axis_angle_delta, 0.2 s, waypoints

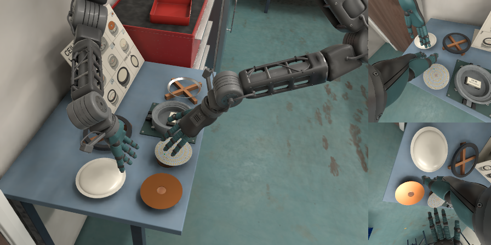R 394 100 154, -35 79 -51, -23 -60 -77, 32, tips 67 89 86, 32 131 109, 6 141 115, -21 134 109. L 220 153 150, -45 -20 -87, -84 42 33, 40, tips 69 -88 86, 33 -138 102, 6 -148 108, -22 -139 103. Base. Camera 826 456 825, -63 -34 -69, -52 85 5

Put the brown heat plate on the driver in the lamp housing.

right position: 0.2 0.4 -0.2; rotation: 0.00 -0.01 -1.00 2.0; gripper: 3.9; thumb: 0.2 -0.2 0.1; index: 0.1 0.7 -0.6; middle: 0.0 0.8 -0.8; ring: 0.0 0.6 -0.6
left position: 2.1 1.3 0.6; rotation: 0.15 0.56 0.82 9.3; gripper: 4.0; thumb: 0.0 0.0 0.0; index: 0.0 -0.1 0.0; middle: 0.0 0.0 0.0; ring: 0.0 0.0 0.0
base: 0.0 0.0 0.0
